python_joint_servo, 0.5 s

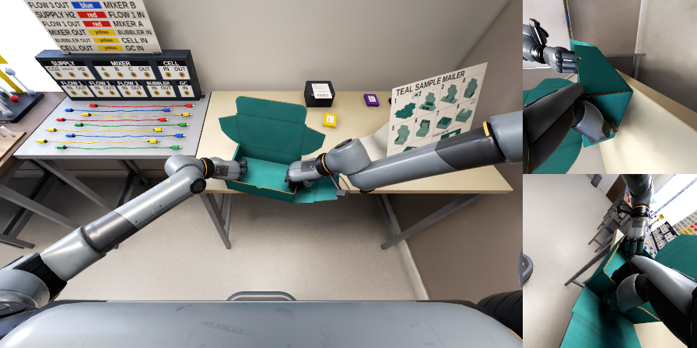R joints 90 66 -132 114 11 3 53, 469 -119 903, 12 -3 -99, 20 98 0, 0, tips 17 40 123, 24 54 125, 6 52 124, -13 48 119. L joints 15 46 -42 110 58 -32 -82, 559 93 887, 75 -13 -65, 21 98 4, 4, tips 15 -35 123, 24 -55 123, 6 -56 122, -13 -57 119. Torso joints 737. Base. Head 0 55. Camera 113 -2 1481, 58 0 -82, 0 -100 0
right.servo_j([1.566, 1.152, -2.300, 1.985, 0.199, 0.046, 0.921])
right.gripper.move(0.000)
right.move_thumb(0.017, 0.040, 0.123)
right.move_index(0.024, 0.054, 0.125)
right.move_middle(0.006, 0.052, 0.124)
right.move_ring(-0.013, 0.048, 0.119)
left.servo_j([0.256, 0.802, -0.727, 1.919, 1.009, -0.556, -1.423])
left.gripper.move(0.004)
left.move_thumb(0.015, -0.035, 0.123)
left.move_index(0.024, -0.055, 0.123)
left.move_middle(0.006, -0.056, 0.122)
left.move_ring(-0.013, -0.057, 0.119)
torso.move(0.737)
base.move(0.000, 0.000, 0.000)
head.move(0.000, 0.962)

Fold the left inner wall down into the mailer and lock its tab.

right.servo_j([1.574, 1.131, -2.306, 1.961, 0.213, 0.063, 0.928])
right.move_thumb(0.021, 0.071, 0.108)
right.move_index(0.022, 0.032, 0.113)
right.move_middle(0.006, 0.046, 0.121)
right.move_ring(-0.013, 0.044, 0.117)
left.servo_j([0.275, 0.819, -0.760, 1.855, 1.190, -0.452, -1.605])
left.gripper.move(0.000)
left.move_thumb(0.021, -0.068, 0.107)
left.move_index(0.023, -0.042, 0.117)
left.move_middle(0.006, -0.050, 0.120)
left.move_ring(-0.014, -0.057, 0.119)
torso.move(0.735)
head.move(0.002, 0.961)
